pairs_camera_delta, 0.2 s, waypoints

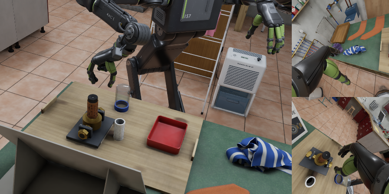R -148 -52 1045, -10 82 57, -94 -27 23, 42, tips 15 19 124, 23 77 125, 7 75 125, -10 40 65, -21 39 59. L 400 -190 1077, -12 81 58, -43 -57 71, 96, tips 15 12 123, 21 -106 124, 4 -106 125, -13 -107 122, -28 -104 102. Base. Camera 777, 12 -81 -57

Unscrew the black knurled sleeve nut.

R: position x=-17 y=+10 z=-26 rotation rx=-2.2 ry=+16.1 rz=+11.6 grip=+4 thumb thumb_x=-1 thumb_y=-3 thumb_z=+0 index index_x=+0 index_y=+0 index_z=+0 middle middle_x=+0 middle_y=+2 middle_z=+1 ring ring_x=+0 ring_y=+0 ring_z=+0 little little_x=+0 little_y=+0 little_z=+1 | L: position x=+0 y=+0 z=+0 rotation rx=-0.1 ry=+0.0 rz=+0.1 | base forward=+0 left=+0 turn_left=+0.0
